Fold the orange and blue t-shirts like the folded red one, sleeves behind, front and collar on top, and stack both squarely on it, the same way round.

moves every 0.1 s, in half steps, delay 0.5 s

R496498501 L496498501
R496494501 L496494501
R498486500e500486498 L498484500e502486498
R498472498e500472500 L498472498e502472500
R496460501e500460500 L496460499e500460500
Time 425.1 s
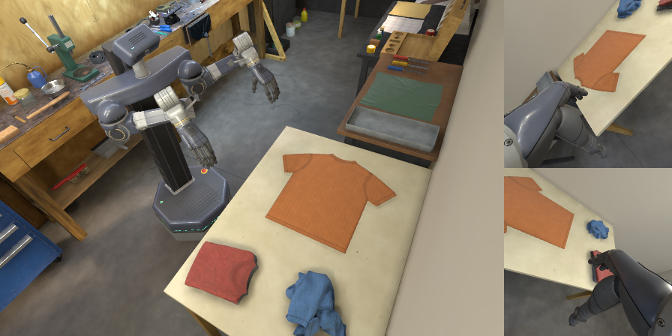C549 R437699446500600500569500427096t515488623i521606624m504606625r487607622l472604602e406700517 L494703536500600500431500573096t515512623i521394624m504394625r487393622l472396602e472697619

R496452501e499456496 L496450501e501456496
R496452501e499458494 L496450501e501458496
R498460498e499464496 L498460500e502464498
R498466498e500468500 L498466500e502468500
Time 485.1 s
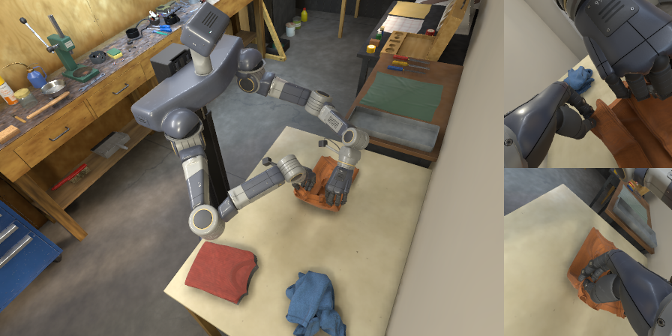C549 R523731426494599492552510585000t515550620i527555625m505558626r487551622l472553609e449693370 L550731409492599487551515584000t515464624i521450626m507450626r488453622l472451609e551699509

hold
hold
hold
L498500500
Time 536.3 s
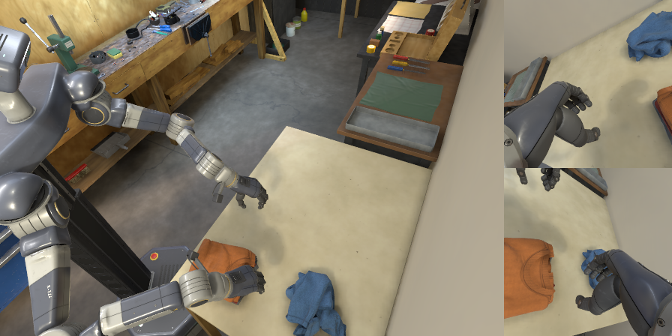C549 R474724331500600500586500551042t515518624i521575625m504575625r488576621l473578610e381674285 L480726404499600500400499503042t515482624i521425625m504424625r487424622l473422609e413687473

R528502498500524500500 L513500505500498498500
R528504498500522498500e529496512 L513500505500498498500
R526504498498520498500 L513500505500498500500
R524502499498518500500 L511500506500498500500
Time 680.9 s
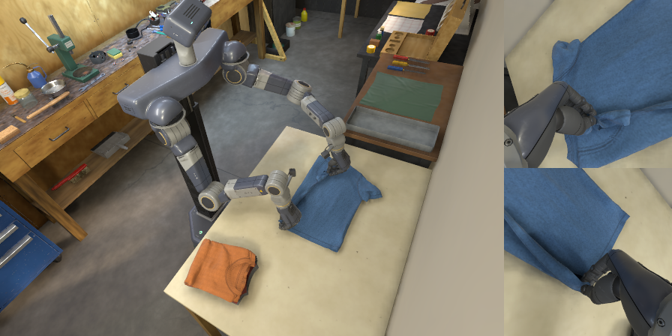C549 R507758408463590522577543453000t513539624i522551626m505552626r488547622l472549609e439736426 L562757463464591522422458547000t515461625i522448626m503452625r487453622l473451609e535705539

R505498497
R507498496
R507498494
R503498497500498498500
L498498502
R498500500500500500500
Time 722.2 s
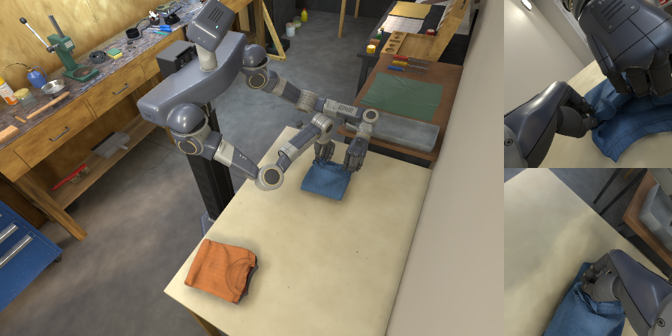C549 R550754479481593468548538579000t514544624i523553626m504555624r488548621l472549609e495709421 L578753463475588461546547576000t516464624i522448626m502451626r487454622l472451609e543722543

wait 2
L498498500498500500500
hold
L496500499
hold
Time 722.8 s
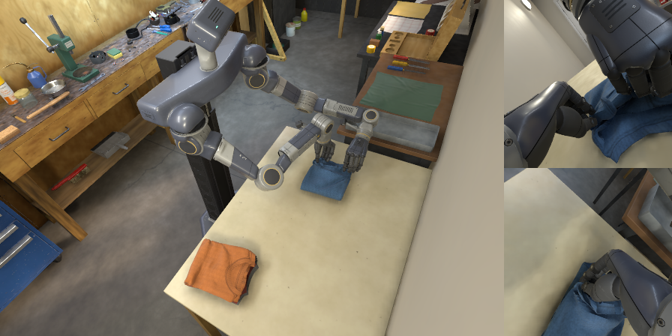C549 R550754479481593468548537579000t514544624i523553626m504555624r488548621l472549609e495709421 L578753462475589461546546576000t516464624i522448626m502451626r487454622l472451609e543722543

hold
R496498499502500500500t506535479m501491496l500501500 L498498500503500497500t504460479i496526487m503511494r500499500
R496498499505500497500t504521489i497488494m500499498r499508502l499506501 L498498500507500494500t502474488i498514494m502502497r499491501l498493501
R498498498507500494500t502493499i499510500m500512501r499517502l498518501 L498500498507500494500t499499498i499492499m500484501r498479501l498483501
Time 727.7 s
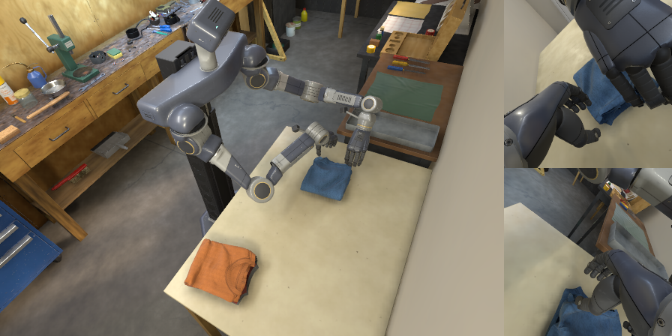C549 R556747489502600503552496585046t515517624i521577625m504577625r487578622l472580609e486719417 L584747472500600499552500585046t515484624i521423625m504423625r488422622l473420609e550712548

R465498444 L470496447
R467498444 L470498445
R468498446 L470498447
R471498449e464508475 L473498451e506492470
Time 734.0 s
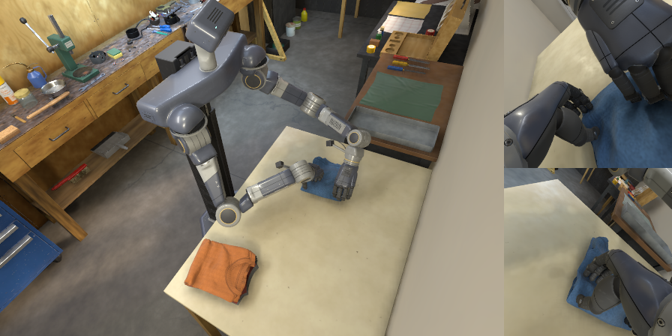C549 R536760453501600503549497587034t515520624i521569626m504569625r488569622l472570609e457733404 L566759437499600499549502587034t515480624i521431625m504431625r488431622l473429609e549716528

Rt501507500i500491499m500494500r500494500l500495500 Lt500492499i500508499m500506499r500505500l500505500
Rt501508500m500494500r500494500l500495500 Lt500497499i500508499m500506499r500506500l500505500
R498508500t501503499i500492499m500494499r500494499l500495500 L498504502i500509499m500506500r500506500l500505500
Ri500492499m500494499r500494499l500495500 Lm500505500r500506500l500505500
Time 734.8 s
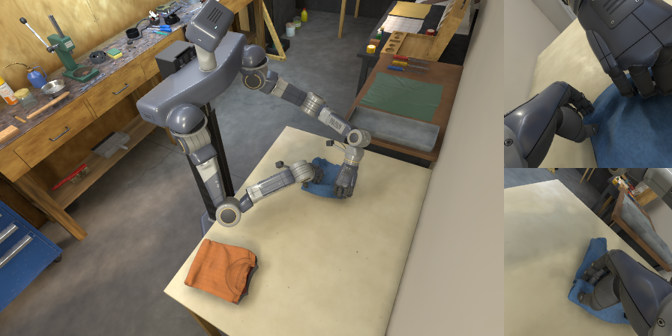C549 R536759453501600502549497587017t514526625i521557626m504558626r488556622l472558609e457733404 L566759437499600499549502587018t515475625i521442626m504442625r488444622l472442609e549716528

R498508498500500500500t501507499i500496499m500498499 Lt501485497i499507497m500503498
Rt503523494i499488495m501495497 Lt503470490i499516493m500507495
Rt505537486i498480491m501491494 Lt505458482i498523489m501510493
Rt506542481i498478489m501489494 Lt505460481i496523489m501511494
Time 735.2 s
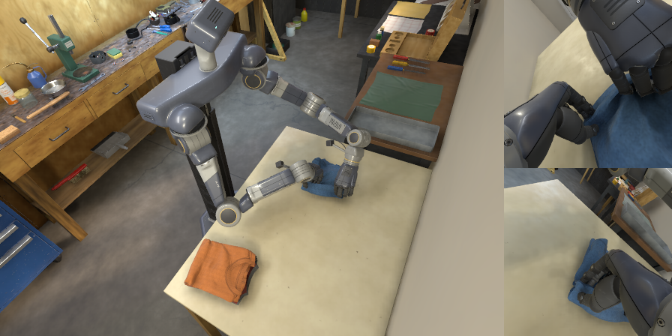C549 R536759453501600503549497587013t514525625i522552626m504553625r488549622l472552609e457733404 L566759437499600499549502587013t515476625i522448626m504446626r487451622l472448609e549716528

Ri498478489m501489494 Lt504460481i493521490
Rt506540481i497477489m502488494 Lt505460481i496524488m501512494
Rt506540480i497476488m503487494 Lt506459480i497524487m502513494
Rt506541480i497475487m503486493 Lt506458480m503514494
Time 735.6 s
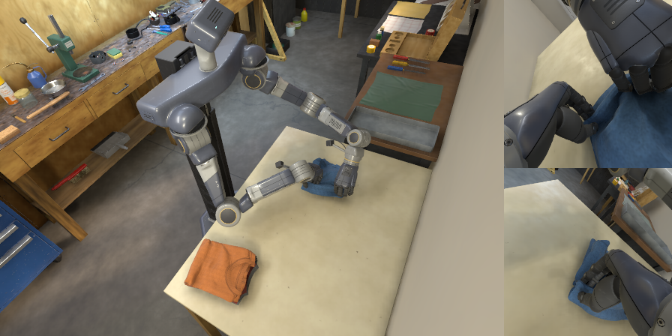C549 R536759453502600503549497587008t514528624i521551626m504551625r487548622l473549609e457733404 L566759437499600499549502587006t515471624i523450625m504450625r488453622l472451609e549716528

Rt506542480m503485493
L500506500
Rt506542479 Lt506458479
Rt506543479 Lm502514492
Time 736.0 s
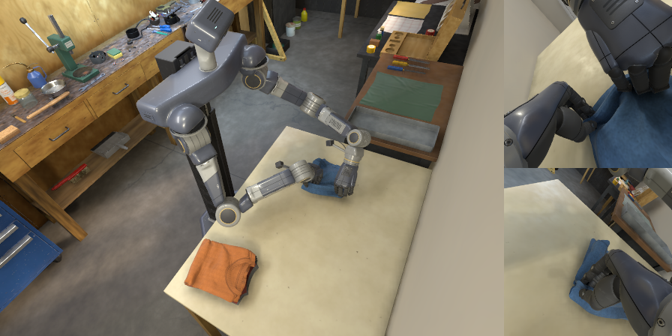C549 R536760453502600502549497587004t514531624i521551626m502551625r487548622l473549609e457733404 L566759437499600499549502587003t514469624i521451625m502450625r488453622l472451609e549716528

hold
R498506500 L500504502
hold
R498508500 L500506500
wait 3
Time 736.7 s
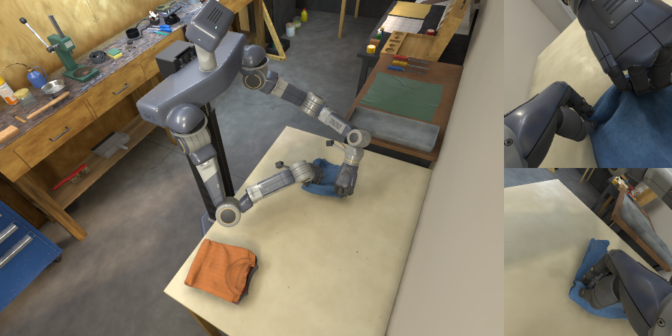C549 R536759453502600502549497587004t515531624i522550626m504550627r487548622l473549609e457733404 L566759437499600499549502587003t515468624i521450626m504450626r488453622l472451609e549716528

hold
R498506500
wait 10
R498502500 L498500502
R498492500e498486502 L498490502e498486500
R498476500e497468503 L500474500e498470498
R498460500e498458500 L498460500e500458498
R497448503e503456497 L496448501e502456500
R497448503e505456497 L498448502e502456500
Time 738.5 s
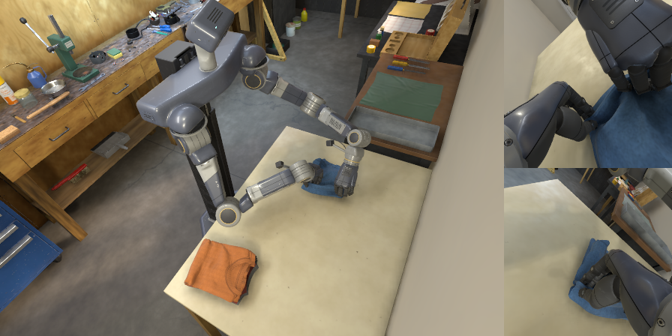C549 R536759453502600502549497587004t515531625i522550626m504550627r487548622l473549609e457733404 L566759437499600499549502587003t515468624i521450626m504450626r488453622l472451609e549716528

R498456500e502458500 L500454502e502458498
R498460500e500460500 L498460500e500460498
R498462500e500460500 L498462498e500460498
R498462500e500460500 L498462500e500460498
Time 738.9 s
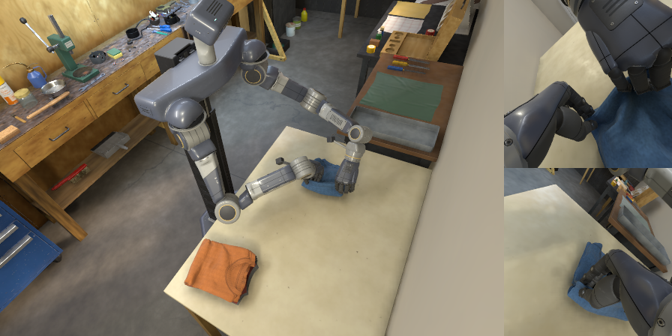C549 R536753453501600503549497587004t515532625i522550626m504551627r487548622l473549609e456727404 L566752437499600499549502587003t515468624i521450625m504450626r488453622l472451609e549710528

R498460500e502460500 L498458500e500458498
R498462500e500460500 L498460500e500460498
R498460500e502460500 L498460500e500460498
R498460500e502460500 L498460500e500460498
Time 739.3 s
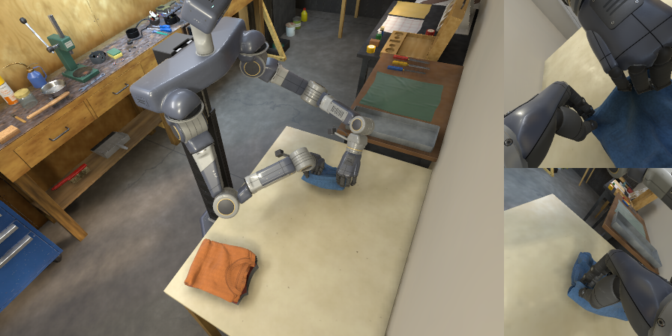C549 R536743453501600503549497587004t515532625i522550626m504551627r487548622l473549609e457718404 L566742437499600499549502587003t515468624i521450625m504450626r488453622l472451609e549701528

R498464500e500460500 L498464500e500462498
R498474500e497464503 L498474500e498464498
R496488501e497480503 L497488503e498480498
hold
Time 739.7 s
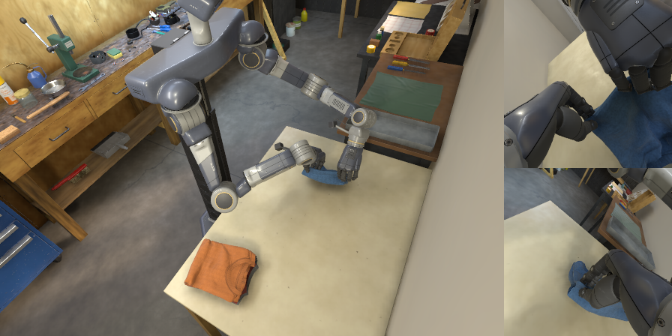C549 R536734453501600503549497587004t515532625i522550626m504550627r487548622l473549609e457709404 L566733437499600499549502587003t515468624i521450625m504450626r488453622l472451609e549692528

hold
L500496500
hold
hold
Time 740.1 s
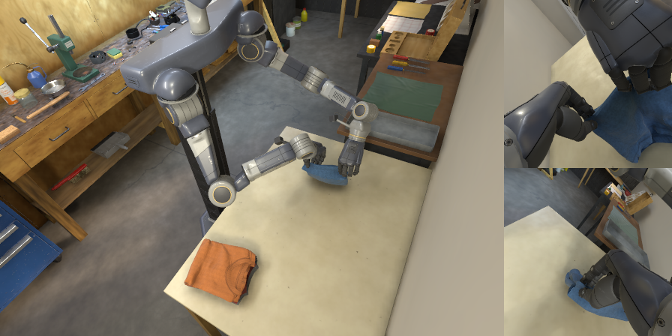C549 R536727453501600503549497587004t515532625i522550626m504550627r487548622l473549609e456700404 L566727437499600499549502587003t515468624i521450625m504450626r488453622l472451609e549684528

hold
hold
hold
hold
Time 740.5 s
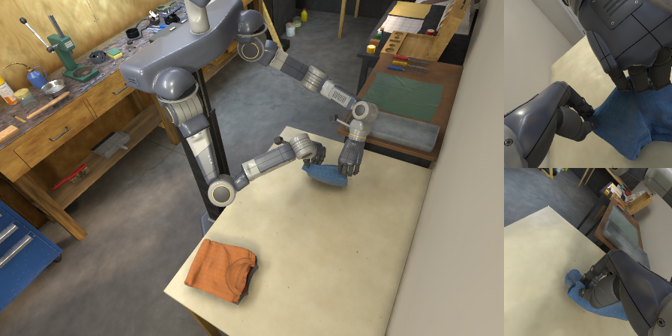C549 R536728453501600503549497587004t515532625i522550626m504550627r487548622l473549609e456700404 L566727437499600499549502587003t515468624i521450625m504450626r488453622l472451609e549683528

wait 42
R496486493498496500500 L497486495498496500500
R494472483496492501500 L495474489498490500500
R491466477496488501500 L497468484498488500500
R491466475496488501500 L497468484498488500500
R490464473495488503500 L494466483498488500500
R490464472495486503500 L494464483498486500500
R489464470495484503500 L496462482498486500500
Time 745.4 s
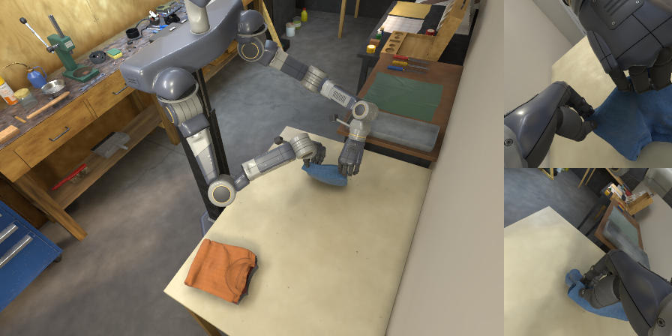C549 R536726452501600502548498588004t515532625i522550626m504550627r487548622l473549609e457699403 L566726437498600498548502588003t515468624i521450625m504450626r488453622l472451609e549683528

R488462466495486503500 L496462480496486501500
R488464464494486501500 L493464479496484499500e509486494
R488466462492484502500 L491466479498484500500
R489464459492484502500 L491464479498484500500
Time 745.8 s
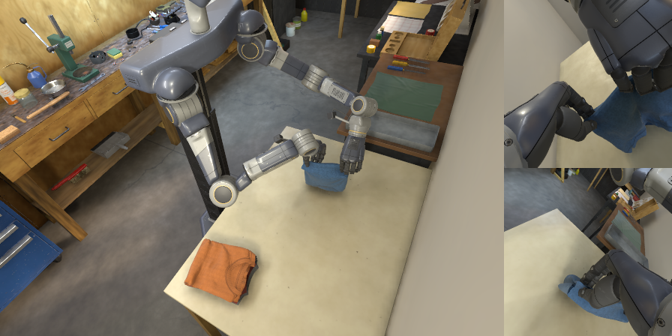C549 R534719446500600498540501592004t515532625i522550626m504550627r487548622l473549609e460695399 L565719433498600497539504592003t514468624i521450625m504450626r488453622l472451609e550682527

R489464459493484504500 L493462477496484501500
R489462459493482504500 L493462477496482501500
R489460457492482502500e507450468 L493460479498482500500
R488464455492482500500e498438455 L491462477496482499500
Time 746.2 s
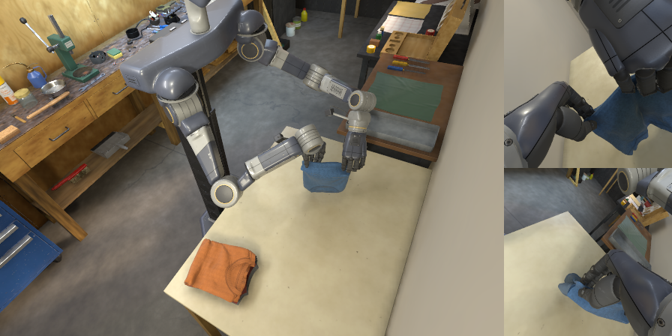C549 R532711439499600494529506596004t516532625i522550626m504550627r487548622l473549609e462689395 L565711429499600494528506596003t514468624i521450625m504450627r488453622l472451609e551679527

R488470455492482500500e495434456 L489470476496482499500
R488478455492482502500e494440464 L489478476498482500500
R488486454492482502500e492448471 L491484475496482501500
R488492454492482500500e489454476 L491492475496482499500
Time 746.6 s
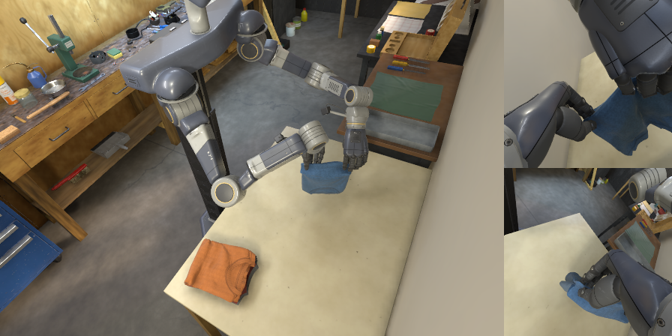C549 R530703429498599488516512598003t516531625i522550626m504549626r487548622l473549609e465682390 L564703423499600492516508598003t513468624i521451625m504450627r488453622l472451609e552677524

R490494455492480500500e489456480 L489496476498480498500
R490496455490480500500e493464485 L487496476496480499500
R490498455489482498500e489468486 L489498476496482499500
R492500455491482498500e489464486 L489500476496482499500
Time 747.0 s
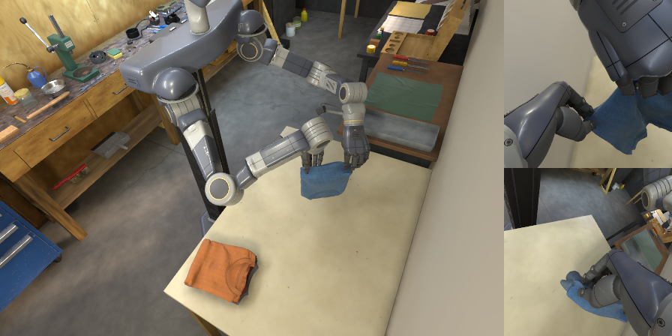C549 R528696419500598482502518598003t517531625i522550626m504549626r487548622l473549609e464669381 L562696418500599490502510599003t513468624i521451625m504449627r488453622l472451609e553674521

R492500455492482500500e492470490 L489498476496480499500
R492498455491482498500e494470491 L487498476498480498500
R490498455491482498500e490466490 L487498476498482498500
R491498457491482498500e490470492 L487500476498482498500
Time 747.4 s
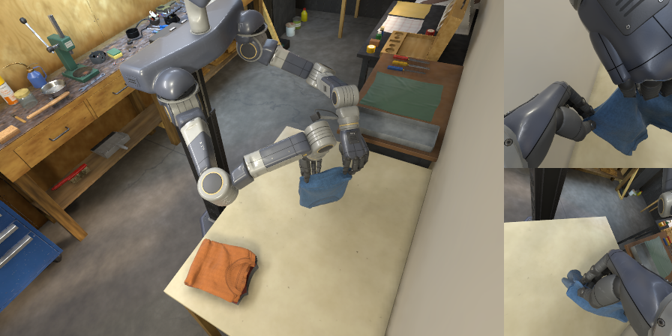C549 R526695408503597476487524596003t517532625i522550626m504549626r488547622l473549609e462660376 L560695412502599487487513598003t512468624i521451625m504449627r488453622l472451609e553674518

R493498459491482498500 L487500478498482498500m501516491
R493498459493482497500 L488498480496484499500
R493500460493482497500 L488498480496484499500
R494500462493484497500 L487500478498484498500
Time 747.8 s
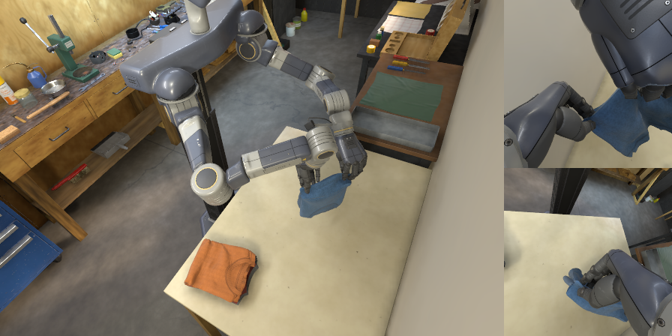C549 R525695397508595471475530592003t518532625i522550626m504548626r488547622l473549609e459653373 L558695406504599485473516595003t512468624i521451625m504449627r488453622l472451609e552674513

R494498464493486497500 L488498480498484498500
R495498466493486495500 L488498480498484498500t509459480
R495498466493486495500 L488498482498484498500e492488473
R496498470493486497500 L486498485498486498500
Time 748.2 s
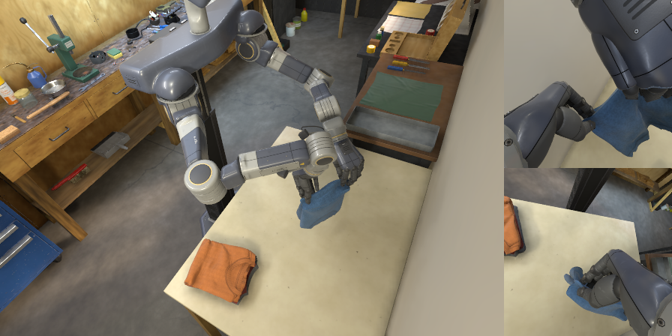C549 R524695387514593467463536586003t518532625i522550626m504548626r488547622l473549609e456648372 L555695400507598483461518590002t511467624i521451625m504449627r488453622l472451609e550674507

R498498472493486497500 L488496484498488498500
R496498474495488497500 L491498486498490498500
R497498476495490497500 L491498488498490498500
R497498478495490497500e498492498 L489500488500490498500
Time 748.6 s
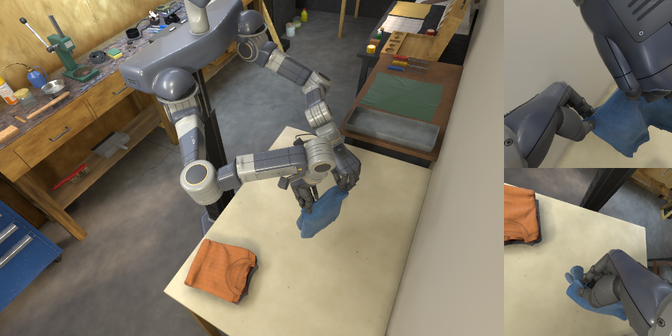C549 R523695378521591465454541579003t519532625i522550626m504548626r488547622l473549609e454647371 L553695394510598483450520584002t511467624i521451625m504449627r488453622l472451609e547673501

R498498482498492498500e496490499 L492498492500490498500
R498498492498496498500 L495498497
R498498500
hold
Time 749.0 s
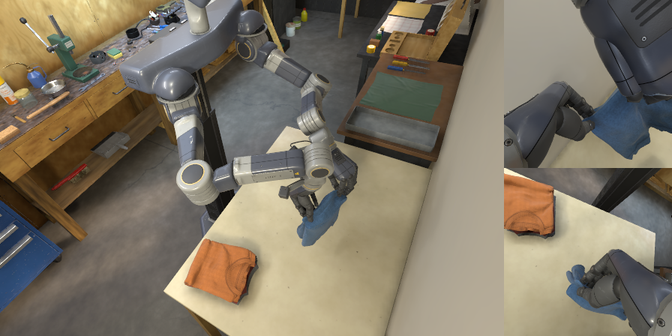C549 R523695371527589464447545572002t519532625i522550626m504548626r488547622l473549609e452646370 L550695390513598482442522579002t510467624i521451625m504448628r488453622l472451609e545671496

R499498504500500500500 L499498504
hold
hold
R499498504 L499500504
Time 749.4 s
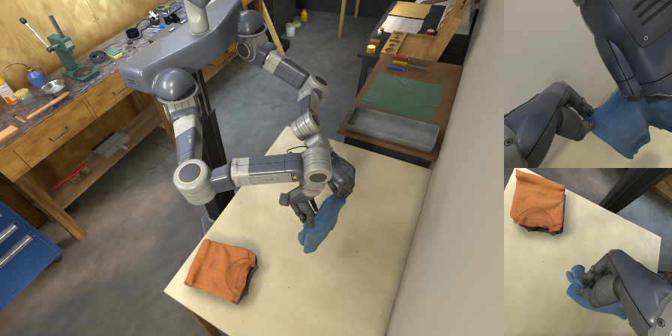C549 R523695366530588464444547568002t519532625i522550626m504548626r488547622l473549609e451645370 L549695387515597483437523575002t510467624i521451625m504448628r488453622l472451609e543670492

hold
hold
hold
R499498504 L499498504
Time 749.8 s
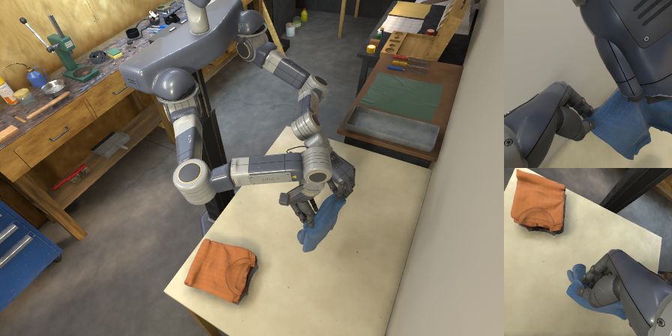C549 R523695366530588464444547568002t519532625i522550626m504548626r488547622l473549609e451645370 L549695388515597483438523575002t510467624i521451625m504448628r488453622l472451609e543670492

hold
hold
hold
hold
B498497502
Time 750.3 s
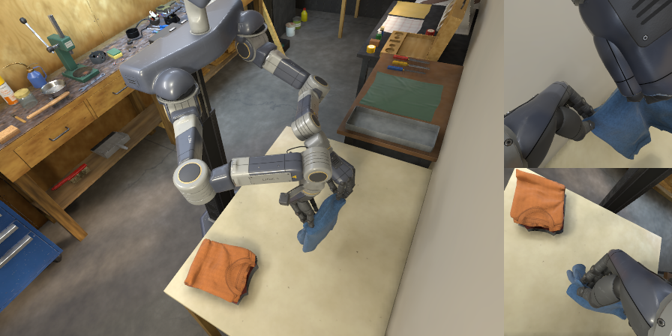C549 R523695367530588464444547568002t519532625i522550626m504548626r488547622l473549609e451645370 L549695388515597483438523575002t510467624i521451625m504448628r488453622l472451609e543671492

B495492506
B491485510
B487479514
B483473518
B480467522
B478461525
B475457528
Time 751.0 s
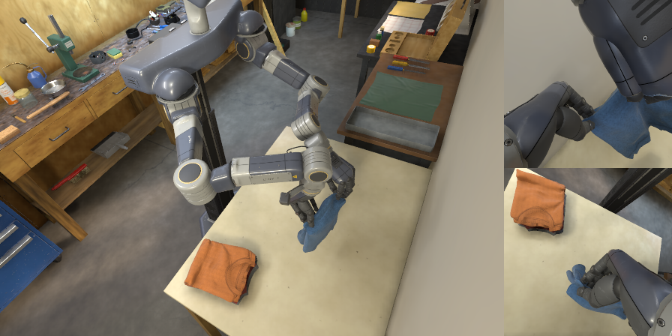C549 R523695367530588464443547567002t519532625i522550626m504548626r488547622l473549609e450645369 L549696388515597483437523574002t510467624i521451625m504448628r488453622l472451609e541671492

B472453531
B470449534
B469445537
B468443538
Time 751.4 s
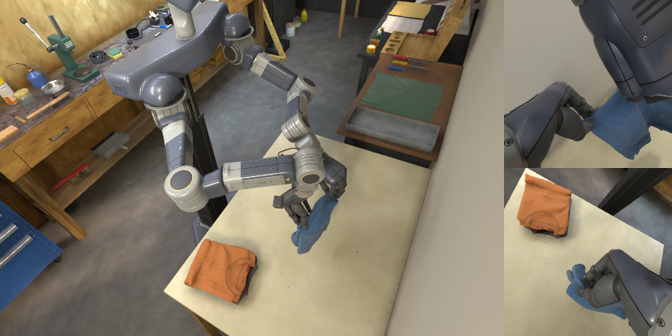C549 R517695365532588465440547564002t519532625i522550626m504548626r488547622l473549609e445645363 L542695388516597483433523571002t510467624i521451625m504448628r488453622l472451609e529671491

Li497523488 B466441539
B465440540
B465439540
B466439540
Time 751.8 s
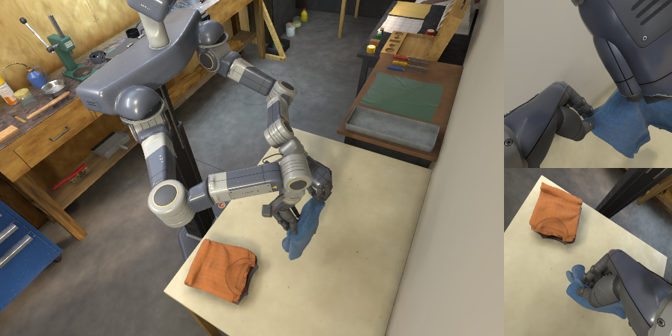C549 R509695361535588469434547558002t519532625i522550626m504548626r488547622l473549609e437645352 L531695386517597485427523564002t509467624i521451625m504448628r488453622l472451609e509671487

B466440540
Rt501542478 B467442539
B468445537
B469447535
